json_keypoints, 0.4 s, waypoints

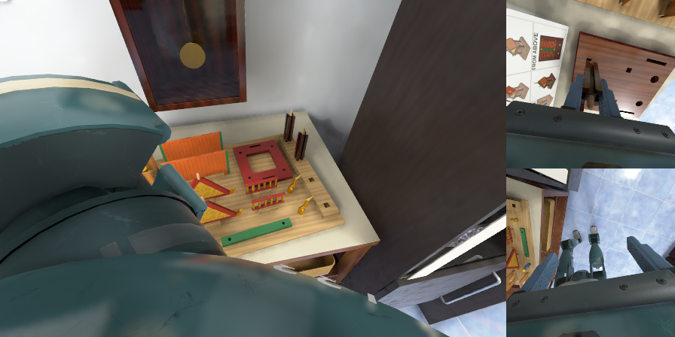R 382 -166 455, 0 0 -100, 0 -100 0, 110. L -42 719 174, 0 -1 -100, -41 -91 0, 24. Base. Head 49 49. Camera 81 59 630, 44 50 -75, 75 -66 0
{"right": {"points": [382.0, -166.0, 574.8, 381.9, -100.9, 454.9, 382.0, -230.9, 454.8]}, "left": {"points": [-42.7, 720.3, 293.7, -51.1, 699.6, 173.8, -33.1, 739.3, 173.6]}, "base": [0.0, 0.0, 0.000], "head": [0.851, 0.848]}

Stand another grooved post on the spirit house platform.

{"right": {"points": [382.1, -166.2, 574.6, 382.0, -101.1, 454.6, 382.1, -231.1, 454.5]}, "left": {"points": [-48.3, 723.0, 264.8, -52.0, 714.0, 144.7, -43.5, 732.7, 144.8]}}
